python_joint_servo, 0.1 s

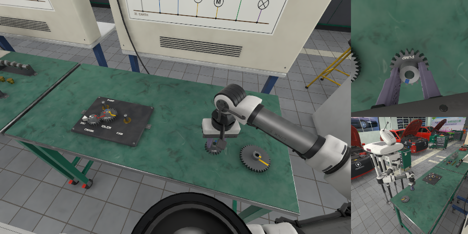R joints 75 90 -90 133 -89 90 -135, 586 -50 73, -1 0 -100, -24 97 0, 30. Torso joints 615. Base. Head 13 50. Camera 245 17 602, 63 15 -76, 23 -97 0
arm.servo_j([1.304, 1.573, -1.568, 2.323, -1.561, 1.574, -2.365])
arm.gripper.move(0.030)
torso.move(0.615)
base.move(0.000, 0.000, 0.000)
head.move(0.229, 0.871)

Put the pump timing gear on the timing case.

arm.servo_j([1.177, 1.623, -1.496, 2.299, -1.479, 1.600, -2.095])
arm.gripper.move(0.000)
